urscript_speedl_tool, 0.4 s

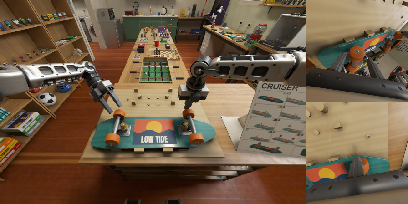R 165 371 333, 0 100 0, 100 0 0, 0. L -183 363 323, 56 68 -48, 77 -64 -1, 63. Base. Head 0 45. Camera 472, 0 71 71, 100 0 0

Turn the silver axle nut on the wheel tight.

speedl(in_tool([-0.001, 0.015, -0.016, 0.00, 0.00, 0.00]), a=5) # right
rq_move(255) # right
speedl(in_tool([0.000, 0.000, 0.000, 0.00, 0.00, 0.00]), a=5) # left
rq_move(110) # left
set_base([0.000, 0.000, 0.000])
set_head([0.00, 0.00])
